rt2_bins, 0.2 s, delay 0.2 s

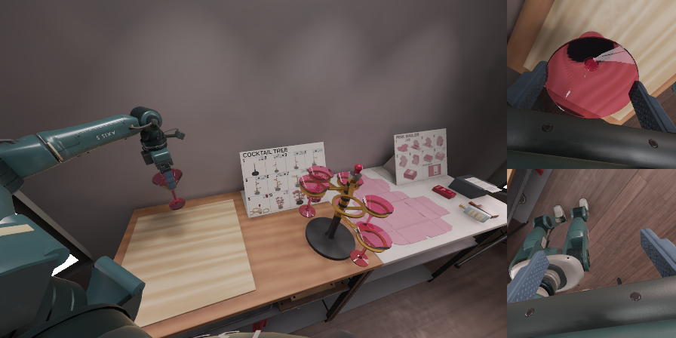R 216 -250 472, 0 0 -100, 0 -100 0, 110. L 411 515 299, 1 1 -100, -44 -90 -1, 95. Base. Head 25 34. Camera 109 38 661, 75 35 -56, 43 -90 0

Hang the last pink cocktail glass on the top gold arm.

0 128 128 128 128 128 128 0 137 93 143 129 129 125 40 128 128 128 128 128
